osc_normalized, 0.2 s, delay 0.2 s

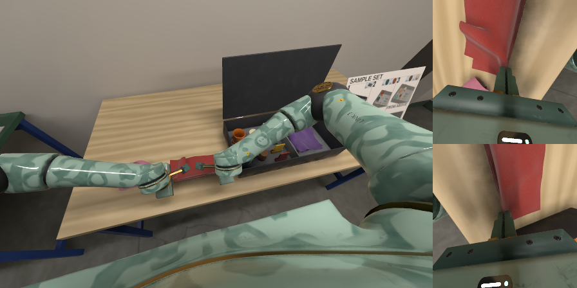R 365 -97 35, 30 -1 -95, 95 -1 30, 2. L 369 114 35, 29 -1 -96, -96 2 -29, 2. Base. Head -14 55. Camera 122 -17 605, 56 -14 -82, -24 -97 0

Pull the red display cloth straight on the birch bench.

[-0.042, -0.005, -0.023, 0.001, -0.023, 0.001, 1.00, -0.044, 0.004, -0.028, 0.005, -0.017, -0.005, 1.00, 0.000, 0.000, 0.000, 0.000, 0.000]
